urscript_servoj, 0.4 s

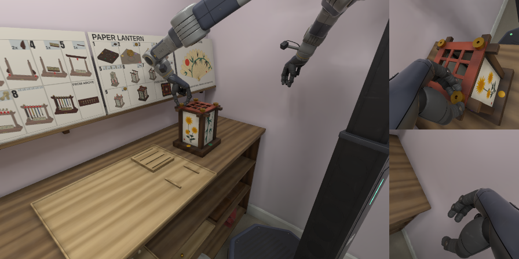R joints -97 76 139 132 -24 -33 -30, 302 -198 328, 0 0 -100, 83 -56 0, 34, tips 15 23 125, 24 71 126, 6 71 125, -10 40 67, -21 39 60. L joints 32 60 -76 26 97 -87 -122, 521 270 232, 0 0 -100, 33 95 0, 17, tips 15 -31 124, 24 -63 125, 6 -63 125, -10 -42 56, -22 -42 51. Torso joints 836. Base. Camera -255 693 498, 76 -49 -41, -53 -85 3
servoj([-1.6944, 1.3198, 2.4344, 2.2988, -0.4135, -0.5747, -0.5275]) # right
rq_move(165) # right
set_thumb([0.015, 0.023, 0.125]) # right
set_index([0.024, 0.071, 0.126]) # right
set_middle([0.006, 0.071, 0.125]) # right
set_ring([-0.010, 0.040, 0.067]) # right
set_little([-0.021, 0.039, 0.060]) # right
servoj([0.5639, 1.0407, -1.3199, 0.4559, 1.6944, -1.5120, -2.1218]) # left
rq_move(210) # left
set_thumb([0.015, -0.031, 0.124]) # left
set_index([0.024, -0.063, 0.125]) # left
set_middle([0.006, -0.063, 0.125]) # left
set_ring([-0.010, -0.042, 0.056]) # left
set_little([-0.022, -0.042, 0.051]) # left
set_torso([0.836])
set_base([0.000, 0.000, 0.0000])

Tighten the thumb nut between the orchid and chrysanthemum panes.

servoj([-1.6938, 1.3190, 2.4341, 2.2982, -0.4132, -0.5753, -0.5276]) # right
set_ring([-0.010, 0.041, 0.066]) # right
servoj([0.6477, 1.0202, -1.3612, 0.5692, 1.7211, -1.4338, -1.9754]) # left
rq_move(201) # left
set_thumb([0.016, -0.029, 0.124]) # left
set_index([0.024, -0.065, 0.125]) # left
set_middle([0.006, -0.064, 0.125]) # left
set_ring([-0.011, -0.043, 0.056]) # left
set_little([-0.022, -0.041, 0.051]) # left
set_base([0.000, 0.000, 0.0001])
